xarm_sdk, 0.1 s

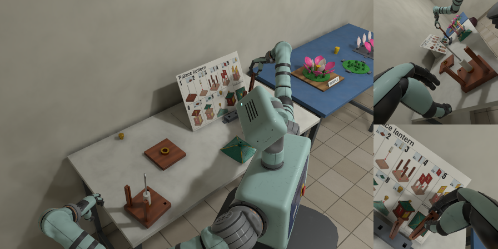R 329 -735 227, 11 24 -97, 92 -40 1, 12, tips 13 28 105, 19 52 105, 4 52 104. L 543 281 179, 2 -34 -94, -6 94 -34, 40, tips 13 -13 104, 18 -65 105, 4 -66 105. Base. Camera -27 749 1167, 34 -68 -66, -89 -46 2
right.set_servo_cartesian([329.2, -734.5, 227.0, 179.7, -15.0, 66.8])
right.set_gripper_position(124)
right.move_thumb(12.7, 27.7, 104.9)
right.move_index(18.8, 52.4, 105.0)
right.move_middle(3.9, 51.8, 104.0)
left.set_servo_cartesian([543.5, 280.9, 179.4, -160.1, -0.1, -176.6])
left.set_gripper_position(418)
left.move_thumb(12.7, -13.2, 104.4)
left.move_index(17.7, -65.5, 105.3)
left.move_middle(3.5, -65.5, 105.3)
base.move(0.0, 0.0, 0.0)

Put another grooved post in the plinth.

right.set_servo_cartesian([331.6, -721.5, 281.3, 179.7, -15.0, 66.7])
right.set_gripper_position(0)
right.move_thumb(12.6, 35.6, 102.6)
right.move_index(18.4, 48.7, 104.0)
right.move_middle(4.0, 48.0, 102.5)
left.set_servo_cartesian([543.5, 281.0, 179.4, -160.0, -0.1, -176.6])
left.set_gripper_position(417)
left.move_thumb(12.9, -13.4, 104.4)
left.move_index(17.7, -65.8, 104.6)
left.move_middle(3.5, -65.4, 105.4)
base.move(0.0, 0.1, 0.0)
